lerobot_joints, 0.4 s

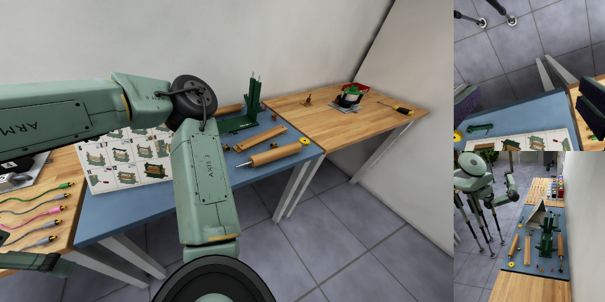R joints 4 113 -57 125 -53 102 -42, 344 288 203, 2 0 -100, 11 99 0, 120. Torso joints 601. Base. Camera 238 -15 515, 72 -13 -68, -18 -98 0
{"j1.pos": 3.8, "j2.pos": 113.0, "j3.pos": -56.7, "j4.pos": 124.6, "j5.pos": -52.6, "j6.pos": 101.8, "j7.pos": -42.3, "grip.pos": 100, "t1.pos": 600.6, "forward.pos": 0.0, "left.pos": 0.0, "turn_left.pos": 0.0}

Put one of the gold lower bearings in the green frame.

{"j1.pos": 11.5, "j2.pos": 116.5, "j3.pos": -54.1, "j4.pos": 125.5, "j5.pos": -50.6, "j6.pos": 102.2, "j7.pos": -30.9, "grip.pos": 100, "t1.pos": 600.7, "forward.pos": 0.0, "left.pos": 0.0, "turn_left.pos": 0.0}
